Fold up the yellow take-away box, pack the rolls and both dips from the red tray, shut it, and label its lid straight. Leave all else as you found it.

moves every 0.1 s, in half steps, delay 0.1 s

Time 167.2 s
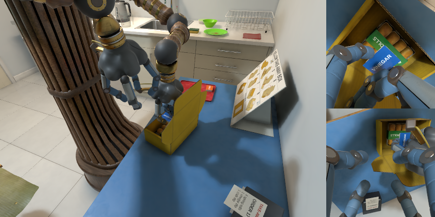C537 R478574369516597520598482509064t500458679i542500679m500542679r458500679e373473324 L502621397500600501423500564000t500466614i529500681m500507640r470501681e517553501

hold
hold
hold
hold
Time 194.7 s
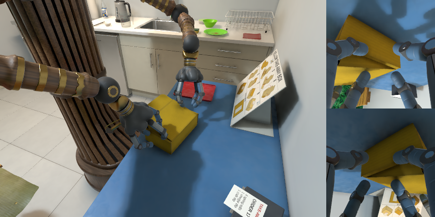C537 R488627377544588518542462583063t500458678i542501679m501541679r458500679e385504321 L528627429494588453570538561063t500542679i542499679m501459678r458500679e525552566

R495416490508506507500m499501499 L512414507503494508500e522458497
R505418484506508504500m498502499 L518420499502492506500m499499500e521462491
R513428483504508502500m498502500e517416513 L524430496502492504500e519466489
R513446485504506502500e501452508 L520446495500494504500m498498501e513474491
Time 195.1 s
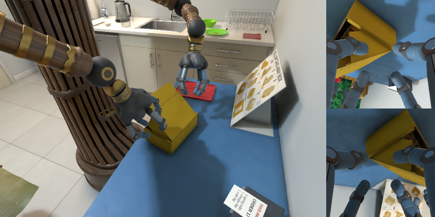C537 R488610373542589519547461579063t500458678i542500679m500541678r458500679e389481323 L532610430491589455565540565063t500542679i542500679m502460678r458500679e530543566

R507472492e500482504 L510470499500496502500
Lm499499500
hold
R498498504
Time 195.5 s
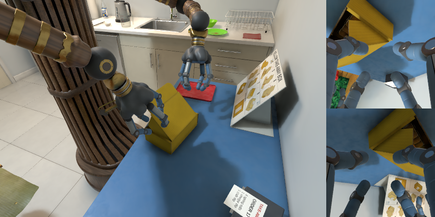C537 R489604372542589520549460577064t500458678i542500679m500542679r458500679e388474324 L534604429491589455563540567065t500542679i542500679m500458679r458500679e532539566

hold
hold
R498498504 L500500504
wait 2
R504490528500512506500i499500500m500499500r501500500 L499500482497502512500
R508480555499524514500t500506500i493500500m500493500r507500500 L501504458495504522500
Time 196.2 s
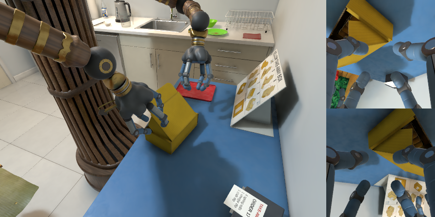C537 R489604372541589519550460577064t500458678i542500679m500542679r458500679e387474324 L534605429490589455562541566065t500542679i542500679m500458679r458500679e532539566

R514472569499528518500t500511500i488500500m500489500r511500500 L504510442492504530500
R515472573499530518500t500511500i488500500m500488500r512500500e576506507 L506510438490504531500
R517472577499532520500t500511500i488500500m500488500r512500500 L502510436490504533500
R515472577499534520500t500501500i496500499m500497499r503500499 L502508436492504534500
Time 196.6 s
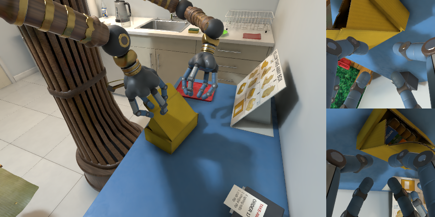C537 R492599386533594511570468563042t500470678i530500679m500531679r469500679e397478324 L534606416469581451553558562065t500542679i542500679m500458679r458500679e531545554

R513476577499532520500t500510496i485500493m500485493r515500493 L500508436492504532500
R513484577501532520500t500504500i496500500m500496500r504500500e606502531 L500510436490504531500e486520409
R515490577501532520500t500502501m500499502r501500502e608504537 L500518436490504531500
R517496575499532520500i505500503m500504503e606512541 L500530442490502529500
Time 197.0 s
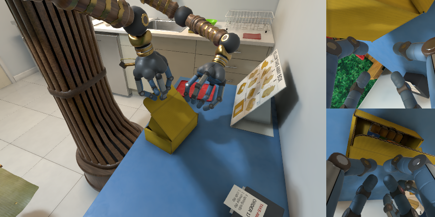C537 R495595402520598504588481543025t500477677i521500677m500522677r478500677e418478329 L534608401448567448539573556065t500542679i542500679m500458679r458500679e528551536

R515498575499532520500t500509496i487500494m500487494r512500494e603518547 L492558465493502522500
R515498573499532520500t500501500i500500501m500499500r501500500e595518548 L485580491497500510500
R514498567499528516500t500504498i493500497m500493497r507500497e581518547 L479572509
R508500557499522514500t500496503i506500503m500506503r495500503e562518538 L479550519500498500500
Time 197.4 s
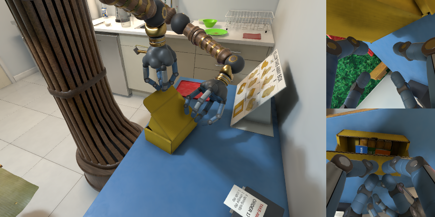C537 R498595418505600500598495521018t500480677i518500677m500518676r482500676e440480338 L531622394438557447529580553065t500542679i542500679m500458679r458500679e522556519

R504498532501512508500e533512522 L487522515
R501498512502504502500e510508505
hold
hold
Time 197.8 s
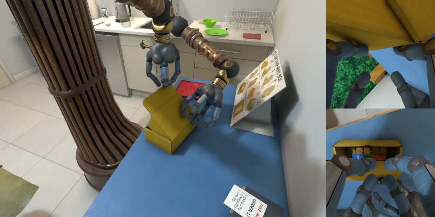C537 R499595424500600500599500512025t500477679i522500679m500522678r478500678e448482344 L530626396438557446528580553065t500542679i540499678m500458679r458500679e520560521

Li502502501
Li503502501
R500498502
R500498500
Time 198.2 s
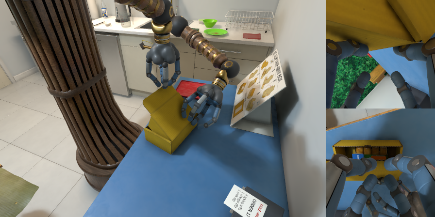C537 R499595423500600500599500513026t500477679i522500679m500522678r478500678e448482343 L530627396438557446528580553065t500542679i540499678m500458679r458500679e520560521

Li504503501
hold
hold
R483524513
R468550524 Li504504502
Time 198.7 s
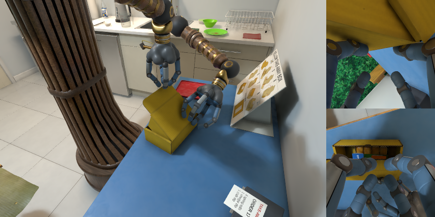C537 R499595423500600500599500513026t500477679i522500679m500522678r478500678e448482343 L530627396438557446528580553065t500542679i541499678m500458679r458500679e520560521

R462564532e523548514 Li505504502
R462566532498502498500e525546516
R464572530493500491500
R470576524487500483500r499500500 Li498498499
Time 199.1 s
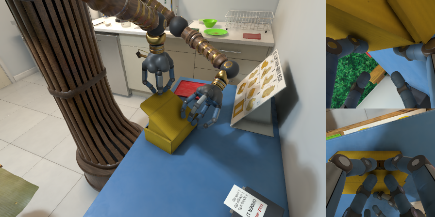C537 R491610429501600499599499512026t500477679i522500679m500522678r478500678e453494346 L529627396438557446528580553065t500542679i545503680m500458679r458500679e520560521

R474580522483500477500r499500501 Li497497499
R477578519480500475500e543576545
R481562513478500472500e543568549
R489544509478500470500e539562551
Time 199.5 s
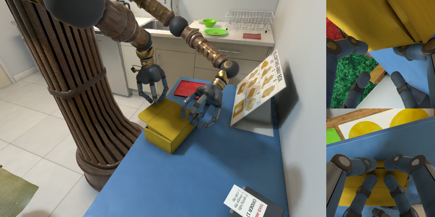C537 R487625433515598488598486513026t500477679i522500679m500523678r477500679e460506352 L529627396438557446528580553065t500542679i543500679m500458679r458500679e520560521

R494532506478500470500e535560552
R496526504476500470500e536558556
R496524504476500470500e534558558
R498524502478500470500e530558562
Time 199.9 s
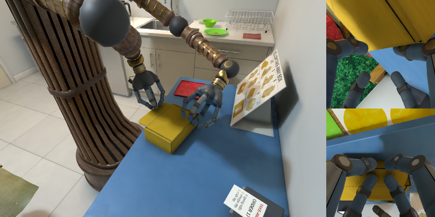C537 R486633433536589472593468517026t500477679i522500679m500523678r477500679e468519364 L529627396438557446528580553065t500542679i543500679m500458679r458500679e520560521

R502526498478500470500e526558564
R506526496476500470500e522560566
R506526494476500470500e516560565
R506524494478500470500e512556561
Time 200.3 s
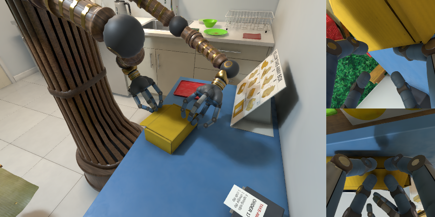C537 R487638433555571457583450525026t500477679i522500679m500523678r478499679e474535381 L530627396438557446528580553065t500542679i543500679m500458679r458500679e520560521

R509514493480500473500
R511498491483500479500 Lt500499500
R515470489491500487500r498502501
R517448487e511460485
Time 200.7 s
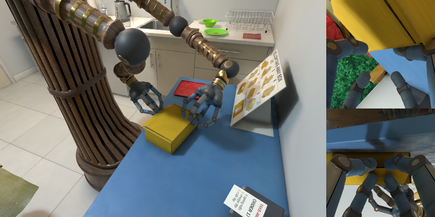C537 R489640432566555449574441532026t500477679i522500679m500523678r479499678e475542389 L530627396438557446528580553065t500542679i543500679m500458679r458500679e520560521

R521436483498502500500t500501499e512444475
R523436479i500502500r499500500e508440468
R528440476t500502499e504442468
R532450472498500498500e502444468
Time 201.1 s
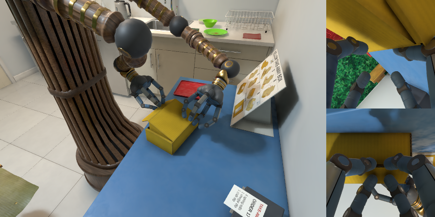C537 R492628429566555448574441532027t500476679i523499679m500523678r478501679e477533385 L530627396439557446529580552064t500542679i543500679m500458679r458500679e520560521

R538480468i500503500e500458476
R540508469498500498500t500503499m501500501r499499501
R528512478 Li501502500
Rt500501500i498502499m500502502
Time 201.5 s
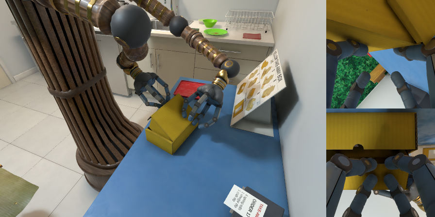C537 R499623424567554448573440532024t500478679i525500680m500521678r478499678e477526380 L530626396439557446529580552065t500542679i541498679m500458679r458500679e520560521

Rt500499501i499499500
R502498496i499499500m499503502 Li502503500
R504500494t500499500r497501502 L492500503500500500500
R507506492502502504500m499504502 L490500505492504493500t500499499i502504501
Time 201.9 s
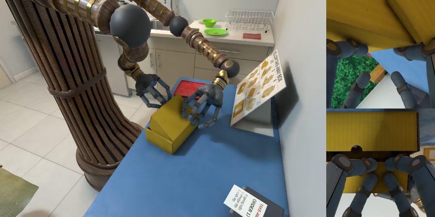C537 R500624423567553448573440533023t500478679i523501679m501521678r478499678e477525380 L530627396439557446529580552065t500542679i541498678m500458679r458500679e520560521

R507510490504502506500r497502502 L487500509487510489500
R502514494504500506500m499504502 L485500511483514485500
R496514498504500506500 L485502513479514481500i505506502
R492514503m499505501r496501502 L485502513479514481500
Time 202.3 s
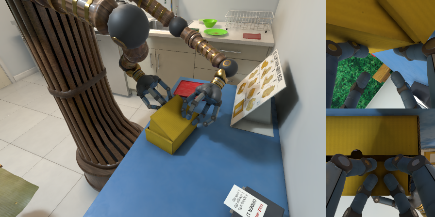C537 R500626423565557450575441531024t500477679i523501679m501521679r479500679e476525378 L529626397440557445538582543065t500543679i538497678m500458679r458500679e520562524

R489512507m498505501 L485504515479516481500t500498500i508508502
R488512507r495501502e503508508 L487506513481514481500i509509502
R486508503502500502500r495502502 L489506511483512483500t500498500i510510502
R479486483507500511500m497504502 L491508511485512485500i511511502
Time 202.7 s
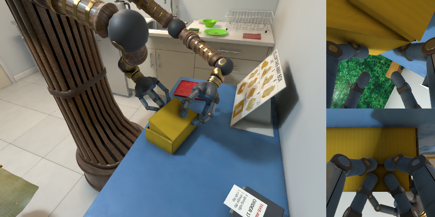C537 R497630425564559450576442530026t500477679i523501679m501523678r479499679e476528379 L527626399442557442553580526064t500542679i537496678m500458679r458500679e518565530

R471464458513502519500 L491508509487510485500i512512503e497508510
R470452442517502523500 L491508509487508487500i513512503e497506512
R478454436518502527500m498502501r496501501 L491508509489508487500i513512503e495508508
R506466444520500529500m501498499r501499499e419406390 L494504506493506491500t500501500
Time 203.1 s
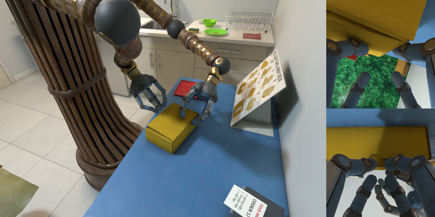C537 R491625418557570456582449525029t500477679i523500679m499526680r475501680e471517367 L526627400443557440562577514063t500541679i542501679m500458679r458500679e517567533

R535480454522500528500m501497499r503499499e416426406
R538502464517500521500m501497499r503499499e444448440
R528520478511500513500e472482474
R515530489506500506500e473528480
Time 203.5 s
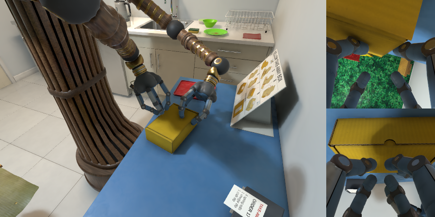C537 R495622409542585467591462519027t500477679i522500679m499523679r477500679e457501349 L525627401444557440565575510064t500542679i542501678m500458679r458500679e517568534

R506532496e471552480
R498520500e481540489 Li509507502
R498506500
hold
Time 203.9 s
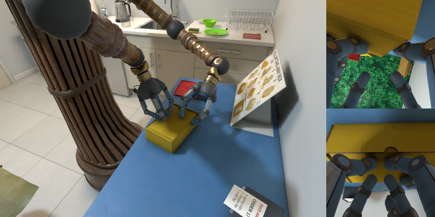C537 R497628407539587469592465518026t500477679i522500679m500523679r477500679e452508346 L525627401444557440565575510064t500542679i543502679m500458679r458500679e517568534

Li508505502
R496492504t500497500i503500500m500502500r498500500 L500502502500498500500i508505503
R485466513t500492500i508500500m500508500r492500500 L506494498508494507500
R472440522t500487500i514500500m500513500r487500500 L512484495515488513500i507504502
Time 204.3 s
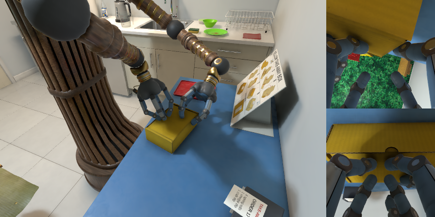C537 R497628407539587469592465518027t500477679i523500679m500523679r477500679e451508345 L525627400444557440565575511064t500542679i543502679m500458679r458500679e517568534

R466432524t500484500i517500500m500517500r483500500e504462500 L519470489519484519500
R468438522t500483500i518500500m500518500r482500500e508462505 L519454487521484521500i496497499
R481462515t500483500i518500500m500519500r481500500e504480502 L519430485519488517500i493495498
Rt500484500i517500500m500517500r483500500e502496502 L517416483513496511500i493495498
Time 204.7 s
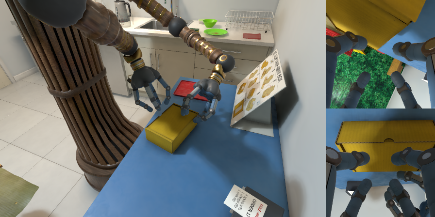C537 R491615412540587470592464518063t500458679i541500679m500540679r460500679e452501345 L529621398442557442552581528064t500542679i549505681m500458679r458500679e520563530

R500498502t500490500 L507434488502508496500
L494466496491520483500
L486484501485526479500
L486488501485526479500
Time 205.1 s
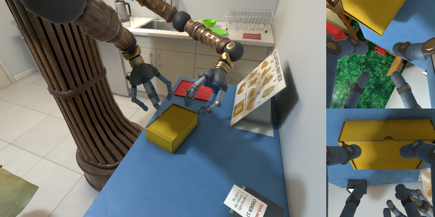C537 R490613412539587469592465518094t500443679i557500679m500557679r443500679e452500345 L531608396441560446555579528064t500542679i542500679m500458679r458500679e525555526

L488490501485526477500e505482484
L488490501485526477500e507482486
L488490501485526479500e505486488
L488490501485526479500
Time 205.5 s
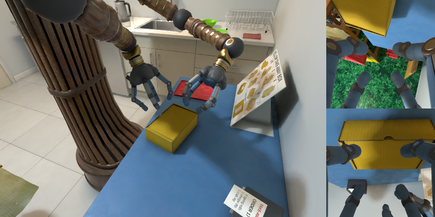C537 R490613412539587469592465518095t500442679i557500679m500557679r443500679e452500345 L529606396441564451571570507064t500542679i542500679m500458679r458500679e526552525

R498498502 L490488501485526477500
L488488501485524477500
L488490501487522481500
L490492503489518485500
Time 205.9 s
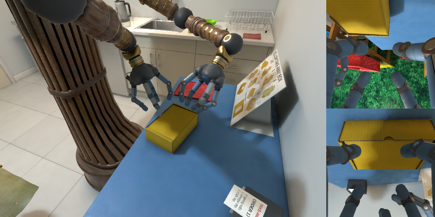C537 R490613412539587469592465518095t500442679i557500679m500557679r443500679e452500345 L526604395443569455581557485064t500542679i542500679m500458679r458500679e527550524

L494494504495510492500
L498498502
hold
hold
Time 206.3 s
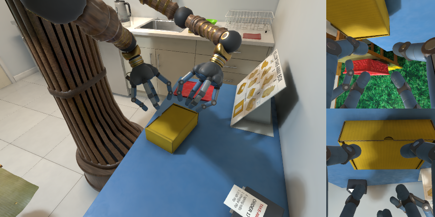C537 R490613412539587469592465518095t500442679i557500679m500557679r443500679e452500345 L525603396444571457583550475064t500542679i542500679m500458679r458500679e527550524

hold
hold
hold
L498496502
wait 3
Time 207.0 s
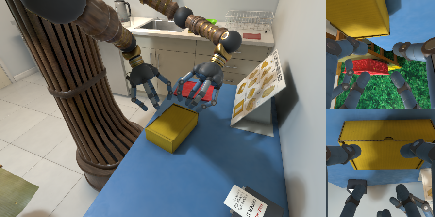C537 R490613412539587469592465518095t500442679i557500679m500557679r443500679e452500345 L525603395444571457583550475064t500542679i542500679m500458679r458500679e527550524

B498497500
B492486501
L496498502 B484472501
B478461501
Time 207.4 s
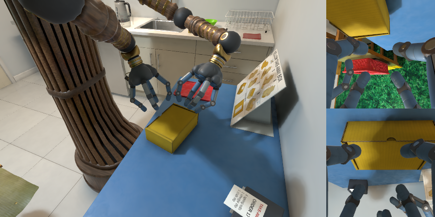C537 R488613411539587469592465518095t500442679i557500679m500557679r443500679e450500344 L523603394444570456583550475064t500542679i542500679m500458679r458500679e525550522

L487496491500500498500 B475456500
L492498495 B475457500
B480466500
B488480501
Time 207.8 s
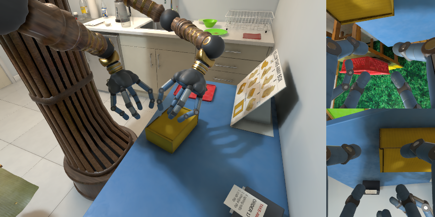C537 R469613396540587470592464518095t500442679i557500679m500557679r443500679e434500331 L504603379445571457583550475064t500542679i542500679m500458679r458500679e509550510

hold
hold
hold
hold
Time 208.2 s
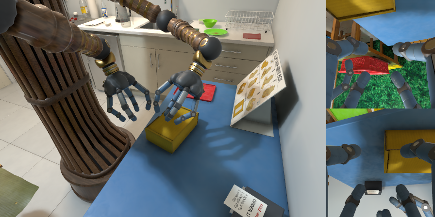C537 R468613396539587469592465519095t500442679i557500679m500557679r443500679e430501328 L503603379444571456583550475064t500542679i542500679m500458679r458500679e504550507

hold
hold
hold
hold
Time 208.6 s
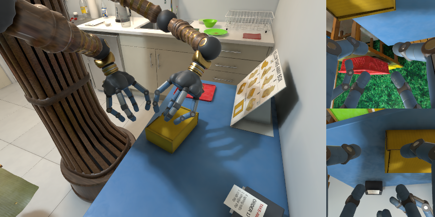C537 R467613395540587470592464518095t500442679i557500679m500557679r443500679e429500328 L502603378445571456583550475064t500542679i542500679m500458679r458500679e504550507

hold
hold
R511496491504508494500 L527498524
R522494477511518487500 L553498546
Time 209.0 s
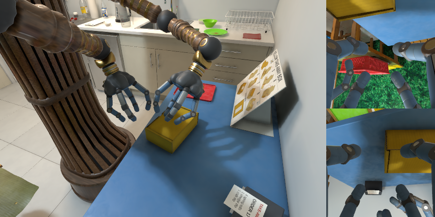C537 R467613395540587470592464518095t500442679i557500679m500557679r443500679e429500328 L503603379444571456583550475064t500542679i542500679m500458679r458500679e504550507

R528496468515522483500 L574498559
R534496466517524481500e444514462 L578500561e511482513
R536494464517524479500e444516466 L572498557500502500500e514476507
R534494466517524479500e442524468 L557498546
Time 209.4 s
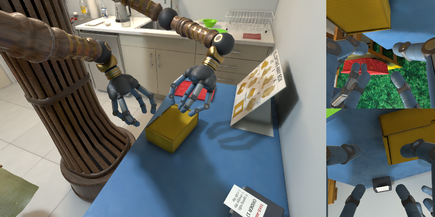C537 R475612388546585472588452497095t500442679i557500679m500557679r443500679e419503321 L519603391444571456583550475064t500542679i542500679m500458679r458500679e506548512

R532494466517524479500e444528472 L532498526
R534492466517526479500e449528477 L509498511
R534494466517526479500e451534481
R534496466517524479500e453536485
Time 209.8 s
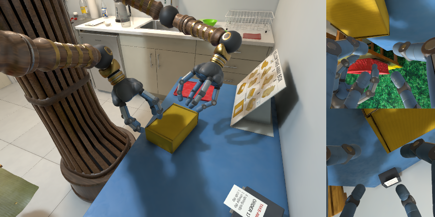C537 R483611380552581473577442473095t500442679i557500679m500557679r443500679e407509315 L525603396444571457583550474064t500542679i542500679m500458679r458500679e507546514

R534494466515524479500
R534494468515524479500
R534494468517524479500
R534494466517524479500e460542495
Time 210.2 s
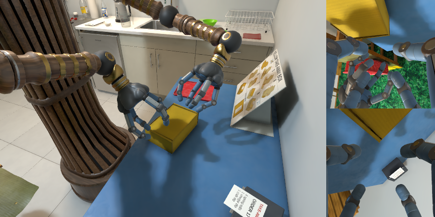C537 R491610372559576473560436452095t500442679i557500679m500557679r443500679e397517312 L525603396444571457583550475064t500542679i542500679m500458679r458500679e507546514

R534494466517526479500e470540500
R536494468515526479500
R534494468515524479500
R534494468517524479500
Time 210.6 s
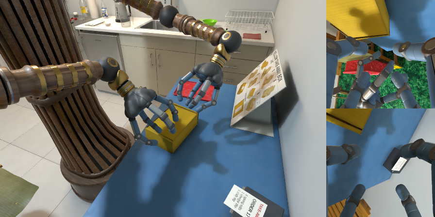C537 R500609364565570470539436434095t500442679i557500679m500557679r443500679e389527311 L525603396444571457583550475064t500542679i542500679m500458679r458500679e507546514

R534498468517524479500e481550513
R536502468515524479500
R536506470515524481500
R536510470517526479500e490560523
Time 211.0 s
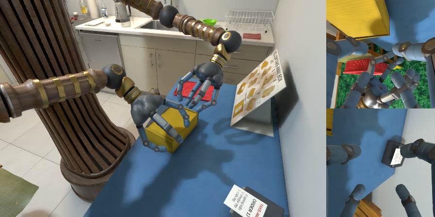C537 R508609357569565466516442420095t500442679i557500679m500557679r443500679e383538314 L525603396444571457583550475064t500542679i542500679m500458679r458500679e507546514

R536516468515526479500
R536518468515524479500
R534518470515524479500
R534516470515524479500e502556534
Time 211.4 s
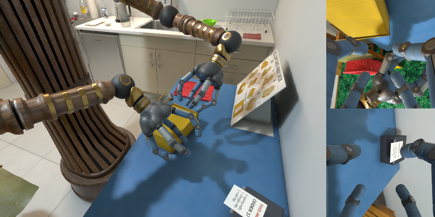C537 R516613349571559461492452413095t500442679i557500679m500557679r443500679e381551319 L525603396444571457583550475064t500542679i542500679m500458679r458500679e507546514

R536516468517524479500e508550535
R536516468517524479500e511552539
R536518470515526479500
R536516470515526479500e512566557
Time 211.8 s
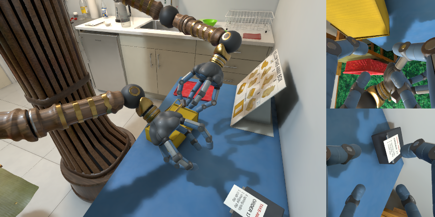C537 R524617341571554455468467411095t500442679i557500679m500557679r443500679e381563327 L525603396444571457583550475064t500542679i542500679m500458679r458500679e507546514

R538516470515524479500e512574569
R536516470515524479500e515574577
R536516470515524479500e521566580
R536516470515524481500e529556578
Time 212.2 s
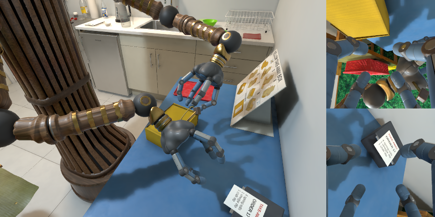C537 R534621332569549447446487417095t500442679i558500679m500557679r443500679e384581345 L525603396444571457583550475064t500542679i542500679m500458679r458500679e507546514

R530516474513522483500e531546572
R523514481511518485500e528534560 L498498502
R512506493505510490500e520518535
hold
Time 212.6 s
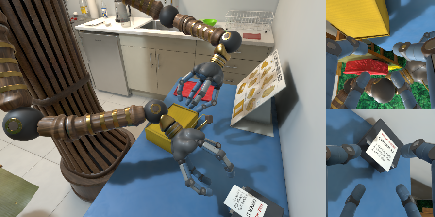C537 R539624327566548443435499424095t500442679i557500679m500557679r443500679e388588355 L525603396444571457583550475064t500542679i542500679m500458679r458500679e507546514

hold
hold
hold
R498496500 L498498500
L496498500
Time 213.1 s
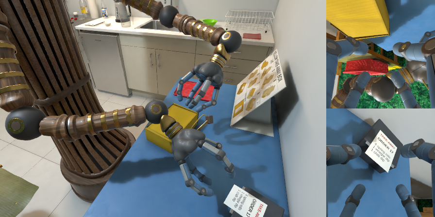C537 R539624327567547442434499424095t500442679i557500679m500557679r443500679e388589357 L525603396444571457583550475064t500542679i542500679m500458679r458500679e507546513

hold
hold
hold
Ri494500502r506500502
hold
